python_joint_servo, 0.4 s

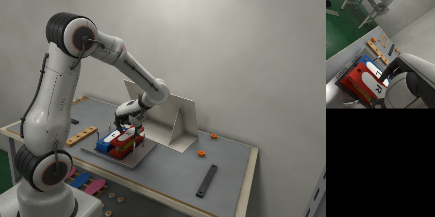R joints 16 10 118 27 73 -159, 533 14 112, 25 3 -97, -1 100 3, 32, tips 22 30 177, 22 103 178, 9 64 89, -15 61 79, -32 60 72. Torso joints 501. Base. Camera -344 -496 683, 85 34 -39, 42 -90 11
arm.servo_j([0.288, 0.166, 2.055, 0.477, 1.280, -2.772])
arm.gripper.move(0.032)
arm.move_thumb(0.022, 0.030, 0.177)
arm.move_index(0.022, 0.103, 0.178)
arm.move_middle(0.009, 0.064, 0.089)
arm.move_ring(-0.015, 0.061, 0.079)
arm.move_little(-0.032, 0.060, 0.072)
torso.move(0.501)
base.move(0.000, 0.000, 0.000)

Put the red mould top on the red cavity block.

arm.servo_j([0.283, 0.178, 2.047, 0.472, 1.286, -2.784])
arm.gripper.move(0.017)
arm.move_thumb(0.023, 0.055, 0.172)
arm.move_index(0.025, 0.080, 0.173)
arm.move_little(-0.031, 0.060, 0.072)
